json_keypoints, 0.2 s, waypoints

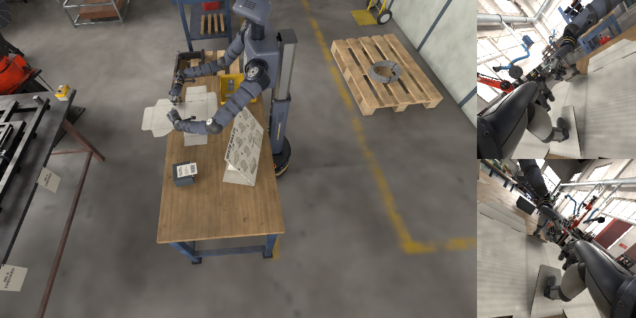R 619 -44 42, 17 47 -87, 31 81 50, 23, tips 20 21 106, 16 75 107, 6 44 74, -10 40 66, -21 39 60. L 617 74 39, 21 -45 -87, -37 79 -49, 25, tips 20 -20 107, 16 -75 108, 6 -44 74, -10 -40 66, -22 -39 60. Base. Camera 185 1219 1280, 2 -53 -85, -100 6 -6
{"right": {"points": [598.8, -100.4, 145.7, 612.8, -61.2, 31.1, 625.9, -26.4, 52.7], "thumb": [20.4, 21.2, 105.5], "index": [16.3, 74.8, 107.3], "middle": [6.2, 43.6, 74.3], "ring": [-9.9, 40.4, 66.1], "little": [-20.8, 39.2, 59.7]}, "left": {"points": [591.7, 128.3, 143.6, 608.6, 92.0, 28.2, 625.1, 57.0, 50.3], "thumb": [19.6, -19.6, 106.7], "index": [16.4, -74.7, 107.6], "middle": [6.1, -43.6, 74.3], "ring": [-9.8, -40.0, 66.1], "little": [-21.6, -39.2, 59.8]}, "base": [0.0, 0.0, 0.000]}

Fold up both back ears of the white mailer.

{"right": {"points": [597.4, -86.7, 124.6, 611.2, -48.8, 9.2, 625.3, -11.5, 32.4], "thumb": [17.7, 18.7, 106.9], "index": [15.9, 74.9, 107.3], "middle": [6.2, 43.6, 73.6], "ring": [-10.0, 40.4, 65.7], "little": [-20.5, 39.3, 59.8]}, "left": {"points": [591.0, 115.3, 123.2, 608.1, 79.7, 7.5, 625.3, 43.3, 30.5], "thumb": [18.5, -17.9, 107.2], "index": [15.8, -74.1, 107.6], "middle": [5.8, -43.6, 74.5], "ring": [-9.9, -40.0, 65.4], "little": [-21.5, -39.2, 59.8]}}
